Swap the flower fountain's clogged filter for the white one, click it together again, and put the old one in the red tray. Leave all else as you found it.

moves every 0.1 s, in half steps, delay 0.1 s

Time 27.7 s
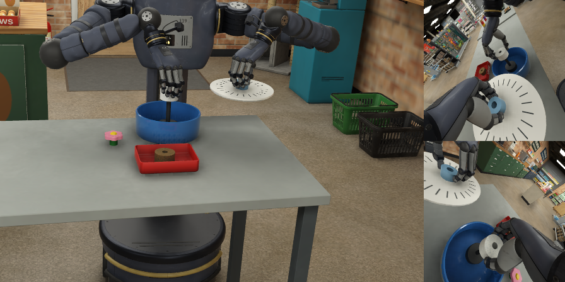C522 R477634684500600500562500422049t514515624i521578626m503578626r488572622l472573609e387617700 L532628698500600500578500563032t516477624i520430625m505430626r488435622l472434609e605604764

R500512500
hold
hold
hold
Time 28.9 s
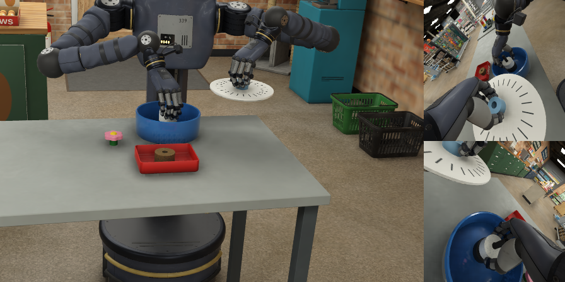C522 R477653684500600500562500422049t514515624i522578626m504578625r488572622l472573609e383625705 L532628698500600500578500563032t515477624i520430625m504430626r488435622l472434609e605604764

R500512500t502521497
R500504500
R500502500
hold
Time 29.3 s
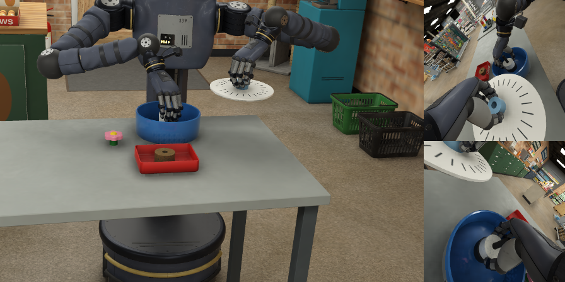C522 R477654684500600500562500422049t514514624i521578625m504578625r488572622l472573609e383626705 L532628698500600500578500563032t515477624i520430625m504430626r488435622l472434609e605604764

R498504502500500500500
hold
Rt502516498i499491499m501494499
R500502500t500505500i500497500m500498500
Rt500499500i500501500m500501500r500501500l500501500
Rt500498500i500502500m500502500r500503500l500503500
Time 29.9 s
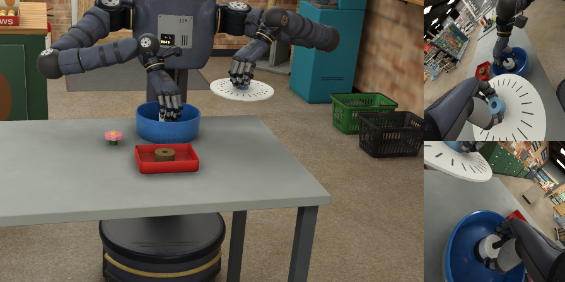C522 R477653684500600500562500422051t515513624i521578626m504578626r488572622l472573609e383626705 L532628698500600500578500563032t515477624i520430625m504430626r488435622l472434609e605604764

Rt500497500i500503500m500503500r500504500l500504500
Rt500496500i500504500m500504500r500505500l500505500
R500494500t500490500i500511500m500511500r500517500l500518499
R500476500r500517500
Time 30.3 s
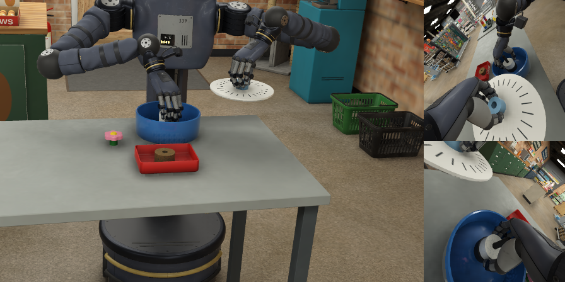C522 R477654684500600500562500422059t514509624i521583626m504583626r488577622l472579609e383627705 L532628698500600500578500563032t515477624i520430625m504430626r488435622l472434609e605604764

R500456502r500513499l501511498 L496500499
R500434502 L478500496
R494424497m500501500 L455500489
R472438476 L428498482
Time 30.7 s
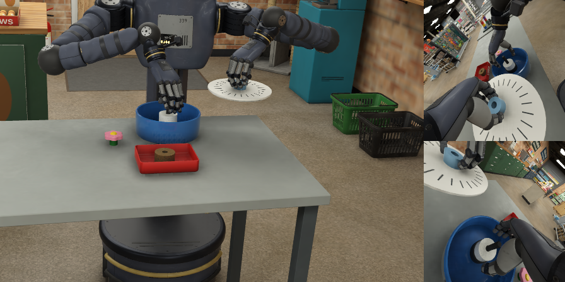C522 R477643684500600500562500422075t514502624i521591626m504591625r488593621l472593608e384623703 L529628697500600500578500563032t515477624i520430625m504430626r488435622l472434609e605604763

R445464457500502500500e459470512 L407498478
R426490441500504500500e440482527 L395500475
R417506435500504500500 L395500475
R417514433500504500500 L397500476e435492418
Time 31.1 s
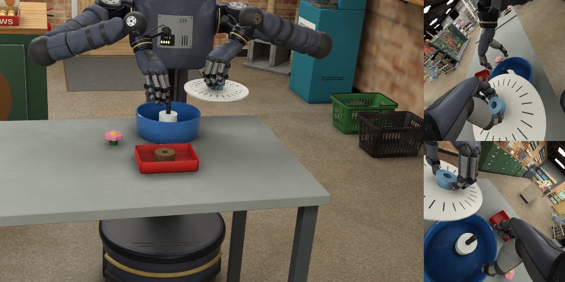C522 R465637674500600500561500421075t514501624i521591626m504592626r488593621l473594608e377616705 L509628692500600500578500563032t515477624i520430625m504430626r488435622l472434609e596605746

R419518435500506500500 L399500476
R421524436500506500500 L401500477
R424528440500504500500 L405500477
R440528454498504500500 L422500481
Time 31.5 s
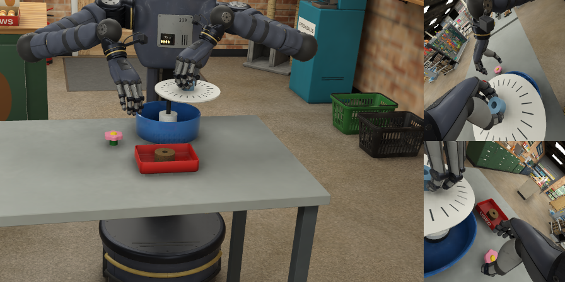C522 R448641660500600501558500419075t514501624i521591626m504592626r488593621l472594608e366616713 L487628687500600500578500563032t515477624i520430625m504430626r488435622l472434609e581604729

R459526468 L443500487498500502500
R481522484 L469500494
R495514493 L484498497
L494498499
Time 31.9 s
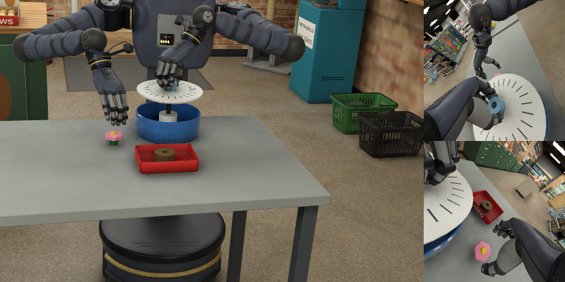C522 R440646654500600500557500418075t514501624i521591626m504592626r488593621l472594608e361618717 L476629684500600499578500563032t515477624i520430625m504430626r488435622l472434609e570604721

R500502500
hold
hold
hold
Lm500508497
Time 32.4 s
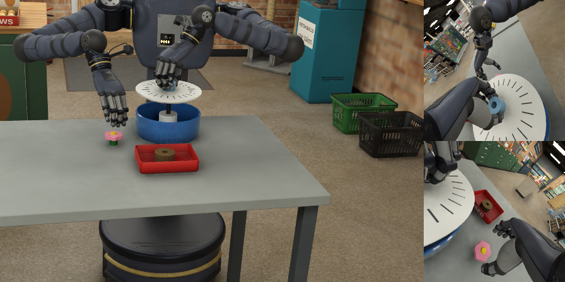C522 R440647654500600500557500418075t514501624i521591626m504592626r488593621l472594608e361618717 L476629684500600499578501563032t515477624i520430625m504430626r488435622l472434609e569604721

R500508502t501505500i500496500m500495500r500495500l500496502 L500506502
R500522502 L500516502t501483496
R500538502t500505500i500496500m500495500r500495500l500496501 L502524502
R500550500t500505500i500496500m500495500r500495500l500494500 L502524500
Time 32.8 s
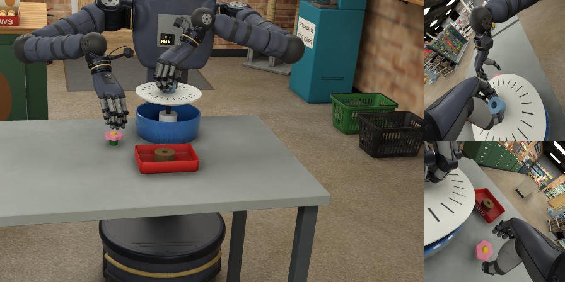C522 R440650654500600500557500418067t515505624i521588626m504587626r488588621l472590609e361619718 L476631684500600499578501563032t515477624i520430625m504430625r488435622l472434609e569605721

R500548500i500496500m500495500r500495500l500495500 L500520500
R502536502t500504500i500496500m500495500r500495500l500495500 L500518500
R500522502t500504500i500495500m500495500r500495500l500495500 L500512500
Rt500504500i500495500m500495500r500495500l500495500
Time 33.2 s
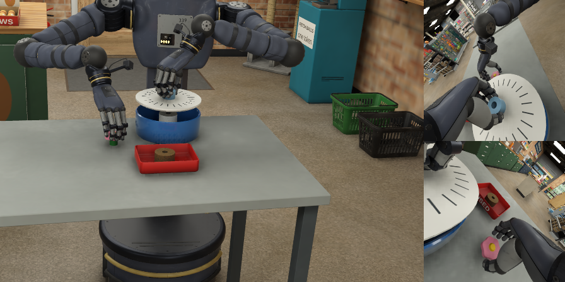C522 R440659654500600500557500418058t515510624i521583626m504582626r488583621l473583609e361622720 L476636684500600499578501563032t515477624i520430625m504430625r488435622l472434609e570607722

R500502500t500504500i500495500m500494500r500495500l500495500
Rt500504500i500495500m500494500r500495500l500495500
Rt500504500i500495500m500494500r500495500l500495500
R500498500t500499500i500495500m500500499r500495500l500495500 L500500502
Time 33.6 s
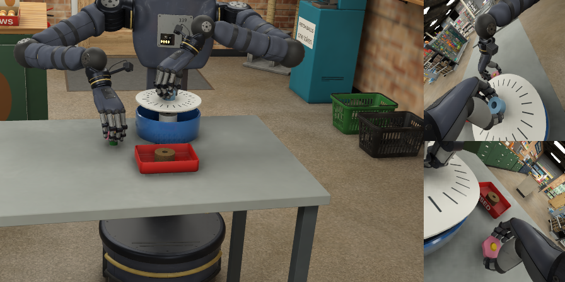C522 R440660654500600500557500418048t515514624i521577626m504575626r488576621l473577609e361623720 L476636684500600499578501563032t515477624i520430625m504430625r488435622l472434609e570608722

Ri500494500r500495500l500495500 L500512502
Rt500504500i500498500m500498500r500495500 L500528500e502508502
Rt501513499i499496499m500495500 L500536500
Rt501521497i499494498m500493499 L500534500
